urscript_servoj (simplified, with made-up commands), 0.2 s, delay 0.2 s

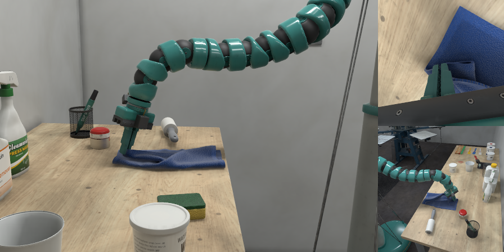R joints -2 17 19 9 23 -26 -117, 730 -463 37, 26 -12 -96, -96 -3 -26, 3. Torso joints 872. Camera 1383 473 395, -67 -70 -24, -72 69 2
servoj([-0.0388, 0.2991, 0.3231, 0.1637, 0.3970, -0.4517, -2.0420])
rq_move(248)
set_torso([0.872])

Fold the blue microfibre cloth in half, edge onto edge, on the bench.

servoj([-0.0404, 0.3050, 0.3117, 0.1570, 0.3768, -0.4410, -2.0638])
rq_move(244)
